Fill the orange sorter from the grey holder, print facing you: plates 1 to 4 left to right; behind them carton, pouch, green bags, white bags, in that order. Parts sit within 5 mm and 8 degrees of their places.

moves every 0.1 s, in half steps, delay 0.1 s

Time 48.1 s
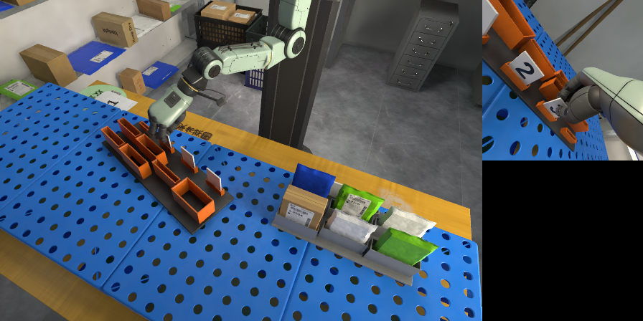C550 R439656406464592512438486422000t519547648i531565649m508564649r487552567e539616482

Rt500521491
Rt500510497i499495499m500495498
Rt501500500i500501500m500499500
Rt500499500m500501500
hold
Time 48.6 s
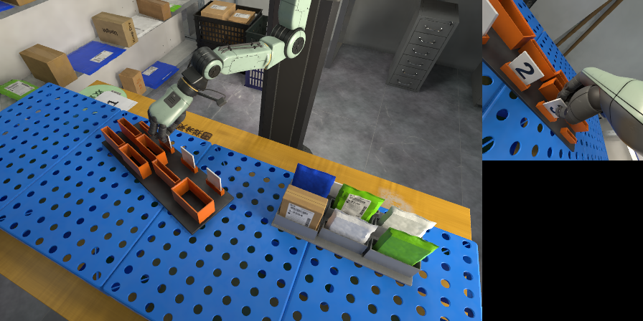C550 R439656406464592512438486422001t519545648i531565649m508564650r487552567e539616481

Rt500500499i500501500m500501500
R500502500t500499500i500502500m500502500
Rt501496500i500505500m500506500r500499501
Rt501494500i500506500m500507500r500498506
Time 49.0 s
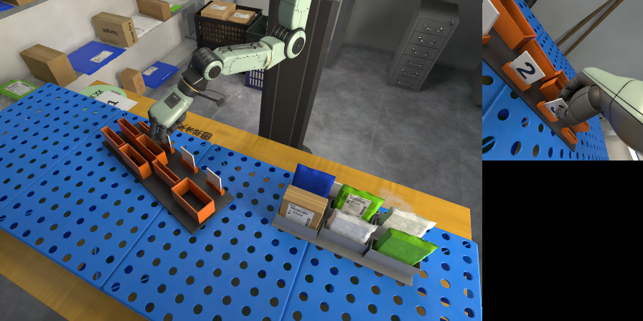C550 R439657406464593512438486422004t519544648i531567649m508566650r487552567e540616482

Rt501496500r500499507
Rt500499501i500502501r500500508
Rt500500501r500499506
Rr500498505
